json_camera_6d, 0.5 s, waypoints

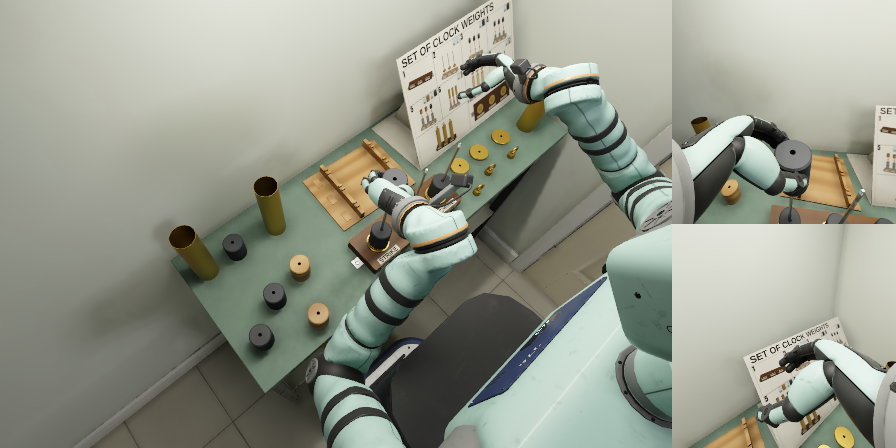R 253 -279 761, -75 12 65, 25 -86 45, 58, tips 12 4 104, 20 75 106, 5 75 105. L 99 -69 684, 27 -25 93, 92 36 -16, 38, tips 14 -12 105, 21 -63 105, 6 -63 106. Base. Camera 866, 2 -46 -89
{"right": {"position": [0.253, -0.279, 0.761], "rotation": [-0.608, -0.500, -0.617, 0.253, -0.858, 0.447], "gripper": 0.058, "thumb": [0.012, 0.004, 0.104], "index": [0.020, 0.075, 0.106], "middle": [0.005, 0.075, 0.105]}, "left": {"position": [0.099, -0.069, 0.684], "rotation": [0.297, -0.897, -0.328, 0.917, 0.363, -0.164], "gripper": 0.038, "thumb": [0.014, -0.012, 0.105], "index": [0.021, -0.063, 0.105], "middle": [0.006, -0.063, 0.106]}, "base": [0.000, 0.000, 0.000]}

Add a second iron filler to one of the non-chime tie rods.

{"right": {"position": [0.252, -0.279, 0.760], "rotation": [-0.608, -0.500, -0.617, 0.253, -0.859, 0.446], "gripper": 0.058, "thumb": [0.013, 0.003, 0.104], "index": [0.020, 0.074, 0.105], "middle": [0.005, 0.075, 0.105]}, "left": {"position": [0.098, -0.047, 0.728], "rotation": [0.295, -0.898, -0.327, 0.917, 0.362, -0.165], "gripper": 0.023, "thumb": [0.018, -0.047, 0.094], "index": [0.019, -0.046, 0.101], "middle": [0.004, -0.046, 0.099]}, "base": [0.000, 0.000, 0.000]}
